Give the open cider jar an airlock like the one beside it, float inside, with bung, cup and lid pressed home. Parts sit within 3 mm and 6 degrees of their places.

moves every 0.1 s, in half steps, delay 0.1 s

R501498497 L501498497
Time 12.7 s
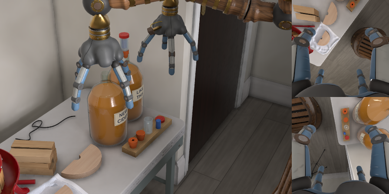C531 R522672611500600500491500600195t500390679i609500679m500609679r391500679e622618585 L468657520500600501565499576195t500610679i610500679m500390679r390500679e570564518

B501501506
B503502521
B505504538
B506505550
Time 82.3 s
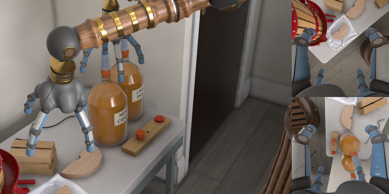C531 R470666584500600500466500594195t500390679i610500679m500609680r390500678e573607601 L440664482482597516549495587195t500610679i610500679m500390679r390500679e550571502

R502476499
R502486499m500501500
hold
hold
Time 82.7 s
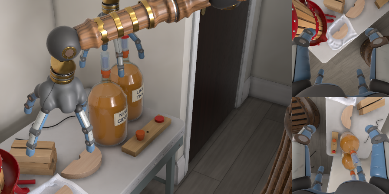C531 R470661584500600500466500594195t500390679i610500679m500610679r390500678e572606602 L441664482482597516549495587195t500610679i610500679m500390679r390500679e550571502

hold
hold
R504488499t500504500i495500500m500495500r505500500e494484515
R504478499t500510500i490500500m500490500r511500500e493472528
R504472501t500511500i489500500m500489500r512500500e493466534
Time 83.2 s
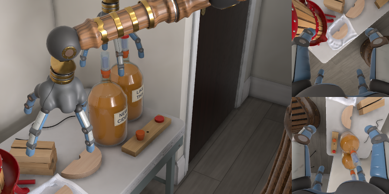C531 R470660584500600500466500594194t500393679i606500679m500606679r394500679e572605603 L440664482482597516550495587195t500610679i610500679m500390679r390500679e550571502

R508474504501500502500t500509500i489500500m500489500r512500500e500476525
R517490513504496505500t500506500i489500500m500489500r512500500e522492509
R529514522507494508500t500505500i489500500m500489500r512500500e549514490
R542534536511492513500t500506500i489500500m500489500r512500500e579516484
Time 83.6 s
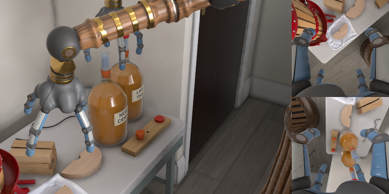C531 R473657586497600502464497593167t500405679i592500679m500592679r410500679e574600608 L440664482482597516550495587195t500610679i610500679m500390679r390500679e550571502

R552546548513490519500t500507500i489500500m500489500r512500500e599506488
R558554554515488520500t500508500i489500500m500489500r512500500e611496490
R561560555517488518500t500508500i489500500m500489500r512500500e608490489
R562564553516488516500t500509500i489500500m500489500r512500500e599484488
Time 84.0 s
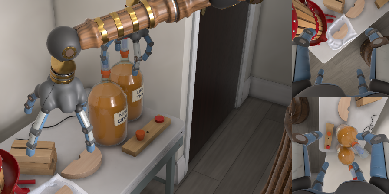C531 R483668597483598512458482589144t500414679i578500679m500578679r424500679e595602605 L441664482482597516550495587195t500610679i610500679m500390679r390500679e550571502

R562568551515490514500t500509500i488500500m500488500r512500500e590482486
R560570547514492510500t500509500i488500500m500488500r512500500e576486483
R560572545513494506500t500509500i488500500m500488500r512500500e559488482
R560574539511496502500t500510500i488500500m500488500r512500500e543494483
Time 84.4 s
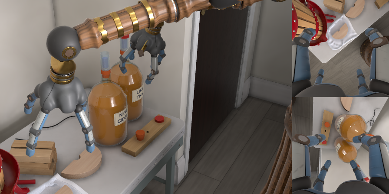C531 R496684609473594521454468583119t500426679i564500679m500564679r439500679e615599601 L441664482482597516549495587195t500610679i610500679m500390679r390500679e550571501

R558578535508498499500t500511500i488500500m500488500r512500500e531500485
R553582531506502498500t500512500i487500500m500487500r512500500e517508482
R548586528505506496500t500512500i487500500m500487500r512500500e506514479
R542590524503508497500t500513500i487500500m500487500r506500500e494524475
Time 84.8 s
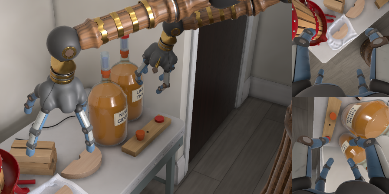C531 R508702617474593526453464581090t500440679i549500679m500549679r453500679e623598597 L441664482482597516550495587195t500610679i610500679m500390679r390500679e550571501

R534592520503512497500t500513500i494500500m500494500r505500500e486534471
R529594518502514499500t500513500i495500500m500495500r504500500e478540465
R525596517498516501500t500502499i496500499m500496499r503500499e473542463
R523592519497520503500t500504498i492500497m500491497r508500497e469540464
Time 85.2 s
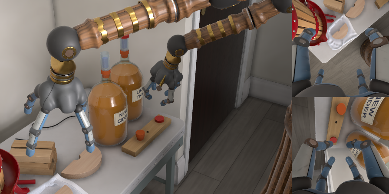C531 R515724622478593530460464584064t500456679i540500679m500540679r460500679e621605591 L440664482482597516549495587195t500610679i610500679m500390679r390500679e550571501

R521584518497520503500t500505500i499500500m500499500r501500500e466536469
R518568515497516503500t500505499i497500499m500497499r503500499
R515552512497512503500t500506498i493500497m500494497r506500498
R510534509497508503500t500499500i502500500m500502500r498500501
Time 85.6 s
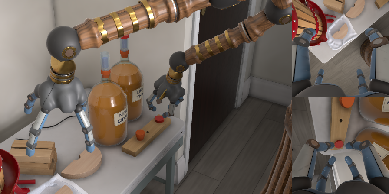C531 R519741626480593529472466590055t500460678i535500678m500535678r464500677e615613584 L440664482482597516550495587195t500610679i610500679m500390679r390500679e550571502

R506520504499506503500t500500502i505500502m500505502
R504508501t500499502
hold
R502498499500500500500
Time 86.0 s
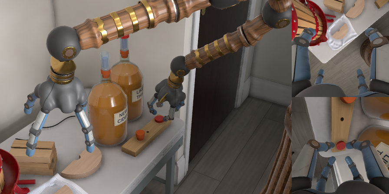C531 R520746627479593529476466591058t500461679i538500679m500538679r462500679e612615581 L441664482482597516549495587195t500610679i610500679m500390679r390500679e550571502

hold
hold
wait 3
R500498500497500499500
R497500503494500496500
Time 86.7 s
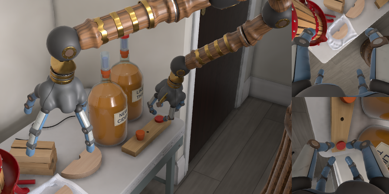C531 R520746627480594529476467591058t500461679i539500679m500538679r462500679e612615581 L441664482482597516550495587195t500610679i610500679m500390679r390500679e550571501

R496504508490500491500
R493510511487500487500
R489512516484502484500
R487514519478502480500
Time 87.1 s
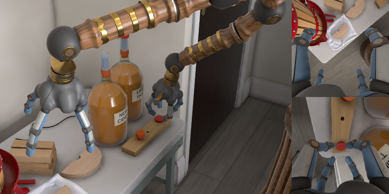C531 R519748629487597521474476594058t500461679i539500679m500539679r462500679e606614586 L441664482482597516549495587195t500610679i610500679m500390679r390500679e550571501

R489516516477500481500
R489518512478500486500
R492522507483500493500
R499524503489500498500
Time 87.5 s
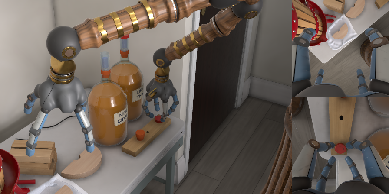C531 R516753633499600505473495596058t500461679i539500679m500539679r462500679e588612594 L440664482482597515549495587195t500610679i610500679m500390679r390500679e550571502

R502520499494500500500
R502514499
R502506499500500500500
hold
